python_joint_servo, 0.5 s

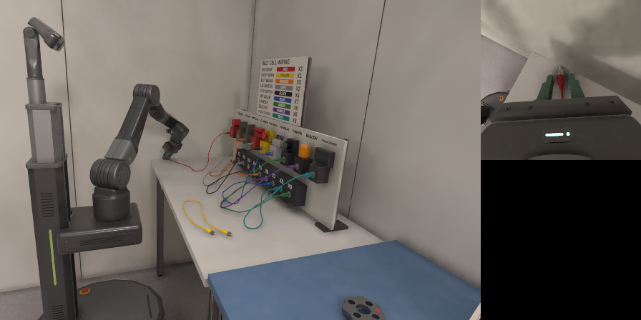R joints -56 51 60 36 59 -82, 381 583 837, -29 48 -83, 85 52 0, 30. Torso joints 346. Base. Camera 71 -1287 1328, 39 89 -25, 92 -38 7
arm.servo_j([-0.977, 0.891, 1.044, 0.630, 1.029, -1.430])
arm.gripper.move(0.030)
torso.move(0.346)
base.move(0.000, 0.000, 0.000)

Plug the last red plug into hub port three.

arm.servo_j([-0.977, 0.892, 1.044, 0.630, 1.028, -1.431])
arm.gripper.move(0.000)
